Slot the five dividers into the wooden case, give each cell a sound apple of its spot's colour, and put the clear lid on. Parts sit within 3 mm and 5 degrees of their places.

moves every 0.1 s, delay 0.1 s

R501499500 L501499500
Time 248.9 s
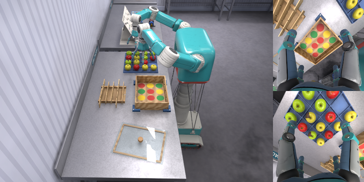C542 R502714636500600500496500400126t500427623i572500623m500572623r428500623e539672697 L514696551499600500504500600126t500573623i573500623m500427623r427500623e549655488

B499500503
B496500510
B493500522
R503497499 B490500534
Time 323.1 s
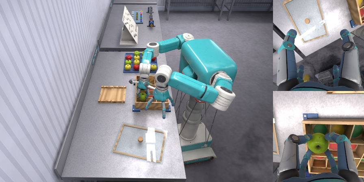C542 R514743505495600495571507570048t500470623i529500623m500531623r469500623e534695578 L534695430500600500480500598126t500573623i573500623m500427623r427500623e602663414

R495521502502500502500i480501493m498478492r522501492
R497525501i480501493m498478492r522501492
R500522500i480501492m498478491r522501491
R501515501i480501492m498478491r522501491
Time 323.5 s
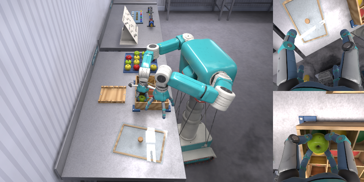C542 R512752505494600496571507570048t500470623i529500623m500531623r469500623e534699577 L534695430500600500480500598126t500573623i573500623m500427623r427500623e602663414

R501508501i480501492m498478492r522501492
R501503500i480501492m498478492r522501492
Ri480501493m498478492r522501492
Ri480501493m498478492r522501492
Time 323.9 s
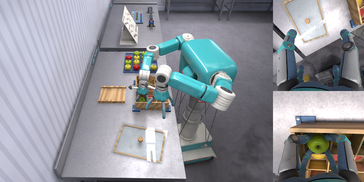C542 R512756505493600496571507570048t500470623i529500623m500531623r469500623e535702577 L534695430500600500480500598126t500573623i573500623m500427623r427500623e602663414

Ri480501493m497478492r522501492
Ri480501492m497478492r522501492
R500500501i480501492m497478492r522501492
R500503501t500511496i485501494m498483494r517501494
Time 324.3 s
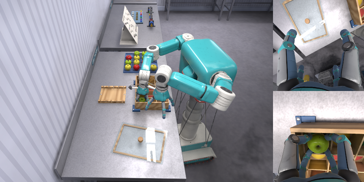C542 R512756505493600496571507570048t500470623i529500623m500531623r469500623e535702577 L534695430500600500480500598126t500573623i573500623m500427623r427500623e602663414

Rt500504499i495500499m499494499r506500499
R501500500t500499500i501500500m500501500r499500500
R501499501t500498500i502500500m500502500r498500500
R501496501t500498500i502500500m500503500r498500500
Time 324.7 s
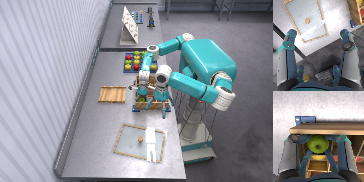C542 R512757505494600496571507570050t500468623i531500623m500532623r468500623e535702577 L534695430500600500480500598126t500573623i573500623m500427623r427500623e602663414

R502487501
R502477502
R503469504i502500500m500501500
R504466509t500499500i502500500
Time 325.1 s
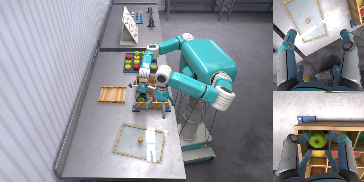C542 R513749506493600496571507570054t500467623i532500623m500534623r466500623e534698578 L534695430500600500480500598126t500573623i573500623m500427623r427500623e602663414

R506472526
R509480542501500499500t500496500i504500500m500503500r496500500
R511489552e485505552
R512496554r497500500e488508553
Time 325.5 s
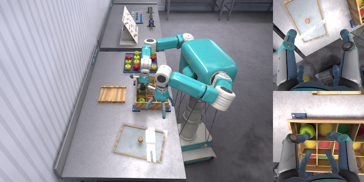C542 R515740519494600497571507570057t500465623i535500623m500535623r465500623e529694589 L534695430500600500480500598126t500573623i573500623m500427623r427500623e602663414

R513499554
R513499553501500498500
R513498553
R513499554
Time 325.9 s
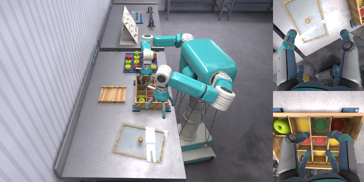C542 R521740546495600497571505570061t500463623i537500623m500537623r463500623e526697619 L534695430500600500480500598126t500573623i573500623m500427623r427500623e602663414

R512499554
R512499554501500499500
R512499553
R512499553501500499500
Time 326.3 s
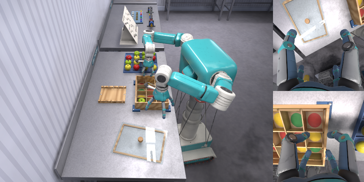C542 R525740567496600498571505570061t500463623i537500623m500537623r463500623e529698636 L534695430500600500480500598126t500573623i573500623m500427623r427500623e602663414

R512499554
R512498554501500499500
R512498553
R512499553
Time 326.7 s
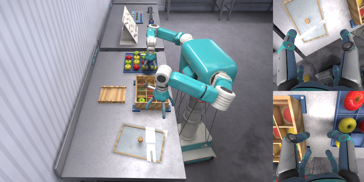C542 R530740590497600498571503570061t500463623i537500623m500537623r463500623e540696659 L534695430500600500480500598126t500573623i573500623m500427623r427500623e602663414

R512499554501500499500
R512499554
R511499554
R511499554
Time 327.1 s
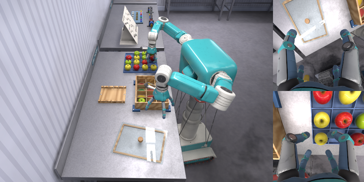C542 R535740614498600499571502570061t500463623i537500623m500537623r463500623e561688679 L534695430500600500480500598126t500573623i573500623m500427623r427500623e602663414

R511498554501500499500
R512499554
R511503553
R510508550501500500500e541471493
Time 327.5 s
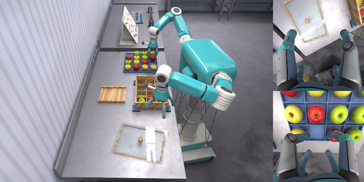C542 R540741640499600499572501570061t500463623i537500623m500537623r463500623e594667685 L534695430500600500480500598126t500573623i573500623m500427623r427500623e602663414

R508518536e520488496
R504524520
R502517508
R501505502
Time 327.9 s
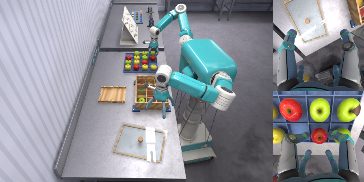C542 R542749651500600500571500570061t500463623i537500623m500537623r463500623e599664684 L534695430500600500480500598126t500573623i573500623m500427623r427500623e602663414

R501500500
hold
R500500500
R499507500
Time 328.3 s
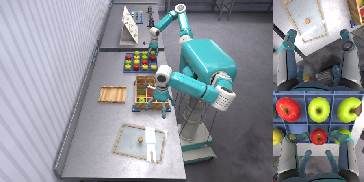C542 R542749651500600500571500570061t500463623i537500623m500537623r463500623e598664684 L534695430500600500480500598126t500573623i573500623m500427623r427500623e602663414

R499515501501500499500
R499517501
R500515500
R501510500
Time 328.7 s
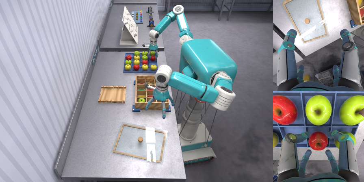C542 R542756651501600501571499570061t500463623i537500623m500537623r463500623e595667685 L534695430500600500480500598126t500573623i573500623m500427623r427500623e602663414

R501505500
hold
hold
Rt500504500i496500500m500496500r504500500
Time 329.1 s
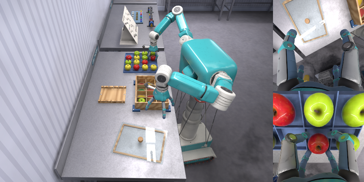C542 R542758651501600501571499570061t500463623i537500623m500537623r463500623e594668686 L534695430500600500480500598126t500573623i573500623m500427623r427500623e602663414

Rt500508500i492500500m500492500r508500500
Rt500505499i493500499m500493499r507500499
Rt500502500i497500500m500498500r503500500
Rt500501500i498500500m500498500
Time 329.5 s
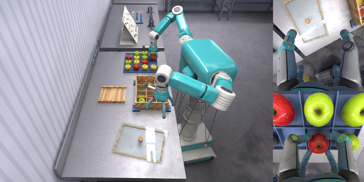C542 R542758651501600501571499570051t500468623i533500623m500533623r467500623e594668686 L534695430500600500480500598126t500573623i573500623m500427623r427500623e602663414

Rt500507498i489500497m500490497r511500497
Rt500513496i481500493m500481494r520500493
Rt500515495i477500491m500477492r524500491
R501497500
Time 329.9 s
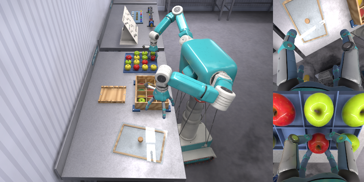C542 R542758651501600501571499570047t500471622i531500623m500531623r468500623e594668686 L534695430500600500480500598126t500573623i573500623m500427623r427500623e602663414

R501487500
R500473500
R500459497
R499451491
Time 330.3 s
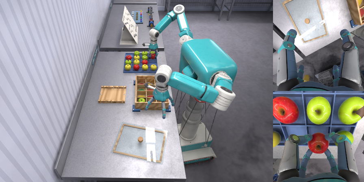C542 R542748650500600501571499570047t500471622i530500622m500531623r469500623e598664684 L534695430500600500480500598126t500573623i573500623m500427623r427500623e602663414

R496457477
R492469462499500499500
R490483452
R490493448
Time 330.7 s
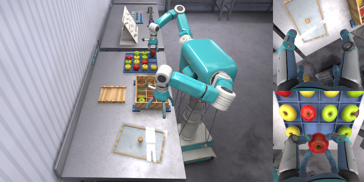C542 R539734638501600501571499570047t500471622i530500622m500531623r469500623e595666685 L534695430500600500480500598126t500573623i573500623m500427623r427500623e602663414

R492498446499500500500e437541494
R494499445
R497499444499500499500
R500499444
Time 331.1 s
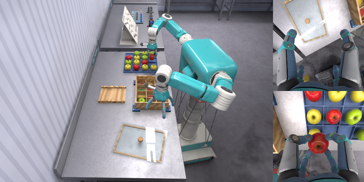C542 R536734615501600500571499570047t500471622i530500622m500531623r469500623e568683682 L534695430500600499480500598126t500573623i573500623m500427623r427500623e602663414

R502499445499500499500
R503499445498500499500
R505499445
R507498445
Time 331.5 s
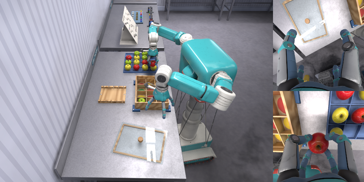C542 R536734590503600498571499570047t500471622i530500622m500531623r469500623e544694665 L534695430500600499480500598126t500573623i573500623m500427623r427500623e602663414

R508498445499500499500
R507499446
R507499446i480501493m499479492
R508498446498500500500
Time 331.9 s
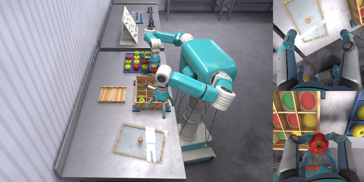C542 R539734566503600498571499570047t500471622i530500622m500531623r469500623e530696640 L534695430500600499480500598126t500573623i573500623m500427623r427500623e602663414

R508498446
R507499446499500499500
R507498445499500499500i480501493m499479492
R508498445i480501493m499479492
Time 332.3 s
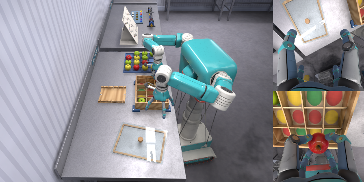C542 R542734542504600497571499570047t500471622i530500623m500531623r469500623e525696616 L534695430500600499480500598126t500573623i573500623m500427623r427500623e602663414

R508498446i480501493m499479492
R507499446498500500500i480501493m499479492r522501492
R507502446i480501493m499479492r522501492
R507507450i480501493m498478492r522501492
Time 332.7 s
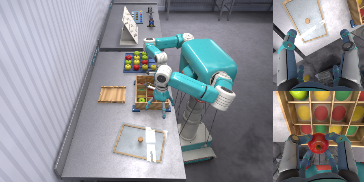C542 R546735515505600495571500570046t500471622i530500623m500531623r469500623e530693588 L534695430500600499480500598126t500573623i573500623m500427623r427500623e602663414

R505516464499500500500i480501493m498478492r522501492
R503523480i480501493m498479492r522501492
R501517493i480501493m498479492r522501492
Ri480501492m498479492r522501491
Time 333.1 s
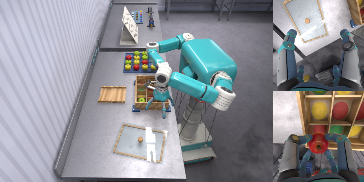C542 R547742505505600495571500570046t500471622i530500623m500531623r469500623e534696579 L534695430500600499480500598126t500573623i573500623m500427623r427500623e602663414

Ri480501492m498479492r522501491
Ri480501493m498479492r522501492
Ri480501493m498478492r522501492
Ri480501492m498478492r522501492
R501505500i480501492m498479492r522501492
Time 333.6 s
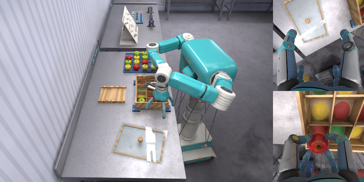C542 R547743505505600495571500570046t500471622i530500623m500531623r469500623e534697578 L534695430500600500480500598126t500573623i573500623m500427623r427500623e602663414

R501516501501500500500i480501492m498479492r522501492
R501524501502500500500i480501492m498478492r522501492
R500524500i480501493m498478492r522501492
R501519500i480501493m498478492r522501492
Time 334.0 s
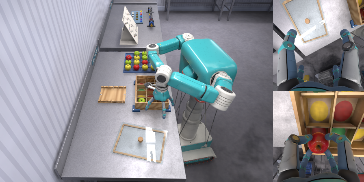C542 R547751505505600496571499570046t500471622i530500623m500531623r469500623e534701578 L534695430500600500480500598126t500573623i573500623m500427623r427500623e602663414

R501512500i480501493m498479492r522501492
R501505500i480501492m498479492r522501492
Ri480501492m498478492r522501492
Ri480501492m498478492r522501492
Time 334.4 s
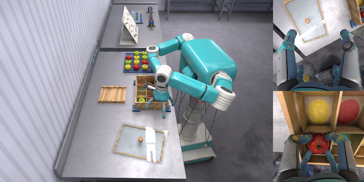C542 R547756505505600496571499570046t500471622i530500623m500531623r469500623e534703578 L534695430500600500480500598126t500573623i573500623m500427623r427500623e602663414

Ri480501492m498478492r522501492
Ri480501493m497478492r522501492
R501500501i480501493m497478492r522501492
R501503501i480501493m497478492r522501492
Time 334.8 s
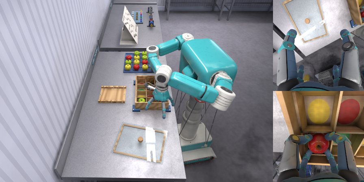C542 R547756505505600496571499570046t500471622i530500623m500531623r469500623e534704578 L534695430500600500480500598126t500573623i573500623m500427623r427500623e602663414

R501504501t500507498i490501497m499489497r512501497
Rt500501500i499500500m500499500r501500500
R501499500t500498500i501500500m500501500r499500500
R500498500t500497500i503500500m500502500r498500500
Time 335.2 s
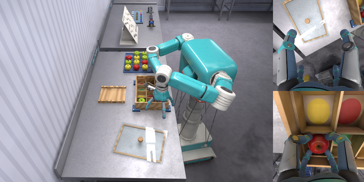C542 R547757505505600496571499570048t500471623i530500623m500532623r468500623e534704578 L534695430500600500480500598126t500573623i573500623m500427623r427500623e602663414

R500492501
R500482501
R499473502t500499500i502500500
R499467505t500499500
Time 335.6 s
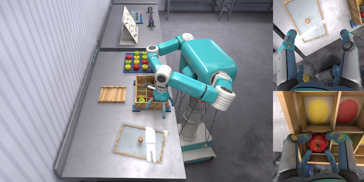C542 R547754505505600496571499570052t500468623i533500623m500534623r466500623e534702578 L534695430500600500480500598126t500573623i573500623m500427623r427500623e602663414

R495469516t500499500
R487475532t500499500
R482484545t500496500i503500500m500504500r497500500
R481493550501500501500
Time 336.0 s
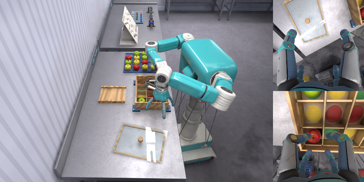C542 R544741512505600496571499570054t500467623i534500623m500534623r466500623e531696585 L534695430500600500480500598126t500573623i573500623m500427623r427500623e602663414

R481498550i503500500m500503500
R480499550
R480499551
R480499551
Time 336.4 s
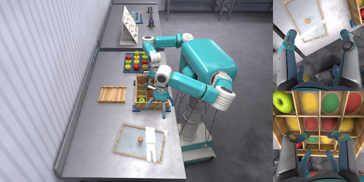C542 R535740534504600497571500570060t500463623i537500623m500537623r463500623e526696607 L534695430500600500480500598126t500573623i573500623m500427623r427500623e602663414

R480499551501500501500
R480498550
R480498550
R480499550501500501500
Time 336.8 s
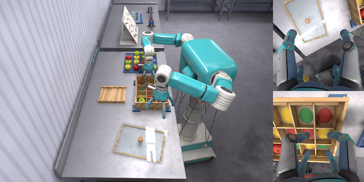C542 R524740559503600497571500570061t500463623i537500623m500537623r463500623e528696634 L534695430500600500480500598126t500573623i573500623m500427623r427500623e602663414

R480499551
R480498551
R480499550
R480499550501500501500
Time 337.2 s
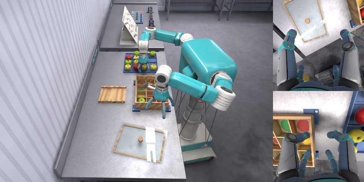C542 R515740581503600498571500570061t500463623i537500623m500537623r463500623e536695653 L534695430500600500480500598126t500573623i573500623m500427623r427500623e602663414

R480499550
R479498550
R480498551
R480499551501500501500
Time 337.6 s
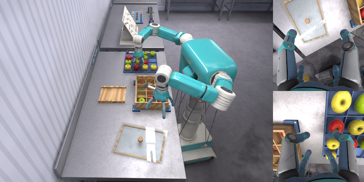C542 R507740600502600498571500570061t500463623i537500623m500537623r463500623e543694663 L534695430500600500480500598126t500573623i573500623m500427623r427500623e602663414

R480499551
R480498551501500501500
R480498550
R479499550501500501500
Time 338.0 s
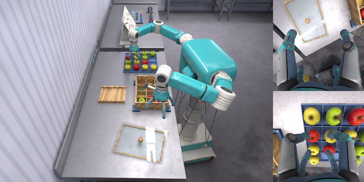C542 R496740626502600499571499570061t500463623i537500623m500537623r463500623e552692672 L534695430500600500480500598126t500573623i573500623m500427623r427500623e602663414

R480501550
R480505550501500501500
R484512541
R490523525
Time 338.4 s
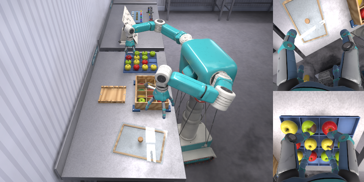C542 R488741645501600500571499570061t500463623i537500623m500537623r463500623e554692674 L534695430500600500480500598126t500573623i573500623m500427623r427500623e602663414

R496522512500500501500
R499510504
hold
hold
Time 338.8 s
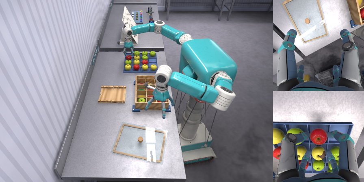C542 R485749652500600500571500570061t500463623i537500623m500537623r463500623e554695674 L534695430500600500480500598126t500573623i573500623m500427623r427500623e602663414

R501499499
R501499500
R501500500
R500508501501500500500
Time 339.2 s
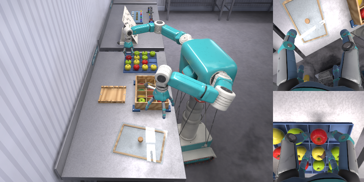C542 R485749652500600500571500570061t500463623i537500623m500537623r463500623e554695674 L534695430500600500480500598126t500573623i573500623m500427623r427500623e602663414

R500516501
R500519501501500500500
R501516500
R501510500
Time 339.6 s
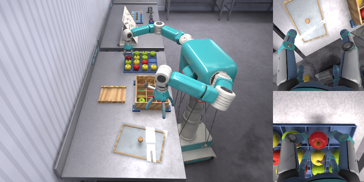C542 R485755652500600501571499570061t500463623i537500623m500537623r463500623e554698674 L534695430500600500480500598126t500573623i573500623m500427623r427500623e602663414

R501504500
hold
hold
Rt500504500i496500500m500496500r504500500
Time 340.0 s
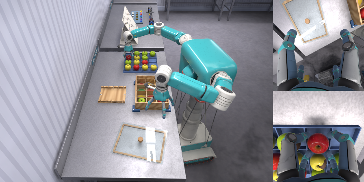C542 R485758652500600501571499570061t500463623i537500623m500537623r463500623e553699674 L534695430500600500480500598126t500573623i573500623m500427623r427500623e602663414

Rt500510500i490500500m500490500r505500500
Ri493500500m500493500r505500500
Rt500501500i495500500m500498500r505500500
Rt500501499m500497499r502500499
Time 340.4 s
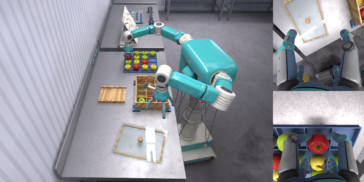C542 R485758652500600501571499570052t500468623i531500623m500533624r467500623e553699674 L534695430500600500480500598126t500573623i573500623m500427623r427500623e602663414

Rt500507498i490500497m500488497r510500497
Rt500514496i482500494m500480494r518500494
Rt500517494i477500491m500476491r522500492
R501497500
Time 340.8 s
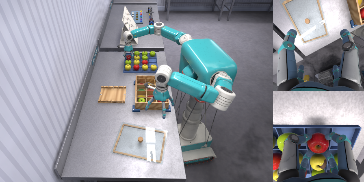C542 R485758652500600501571499570050t500469623i530500623m500532623r468500623e553699674 L534695430500600500480500598126t500573623i573500623m500427623r427500623e602663414

R501487500
R500473500
R502459497
R504451492
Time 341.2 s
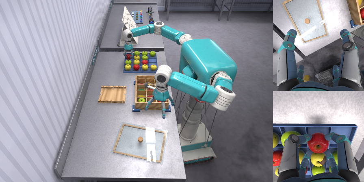C542 R485753652500600501571499570049t500470623i530500623m500531623r469500623e554697674 L534695430500600500480500598126t500573623i573500623m500427623r427500623e602663414

R507456478
R511467463
R514482453501500500500
R516492449501500501500
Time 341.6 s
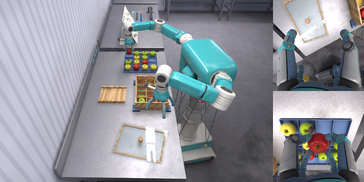C542 R488735643500600502571499570049t500470623i530500623m500531623r469500623e553691673 L534695430500600499480500598126t500573623i573500623m500427623r427500623e602663414

R516498448
R516498447
R516499447500500500500e483501482
R516499447500500501500
